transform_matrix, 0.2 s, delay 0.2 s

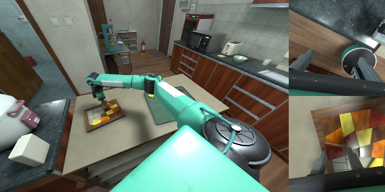R 722 -113 891, 0 -1 -100, -99 11 0, 49. L 498 466 1056, 0 0 -100, 0 -100 0, 110. Base. Head -38 42. Camera 122 -48 1429, 59 -45 -67, -61 -79 0
right matrix: -0.114 -0.993 -0.004 0.722 -0.993 0.114 -0.006 -0.113 0.007 0.003 -1.000 0.891; gripper: 0.049
left matrix: 1.000 0.002 -0.001 0.498 0.002 -1.000 -0.002 0.466 -0.001 0.002 -1.000 1.056; gripper: 0.110
base: 0.000 0.000 0.000
head: -0.655 0.736

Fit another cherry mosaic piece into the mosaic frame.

right matrix: -0.108 -0.994 0.005 0.727 -0.994 0.108 -0.002 -0.101 0.002 -0.005 -1.000 0.876; gripper: 0.039
left matrix: 1.000 0.001 0.000 0.498 0.001 -1.000 -0.001 0.465 0.000 0.001 -1.000 1.057
